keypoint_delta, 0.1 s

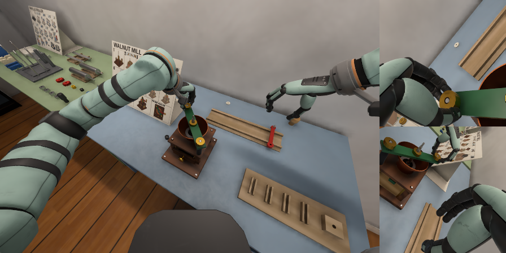R 246 253 238, 1 100 1, -77 0 64, 38, tips 12 14 104, 18 64 105, 4 64 105. L -10 331 346, 0 100 -1, -59 -1 -81, 20, tips 13 -22 104, 18 -55 105, 3 -53 105. Base. Head 0 43. Camera 514, 0 80 60, 100 0 0

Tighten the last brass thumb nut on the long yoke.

R500500499503500498496500504t500500500i500500499m500500500 L501500499501500520496500481t500487497i499508498m500505498 B500500500
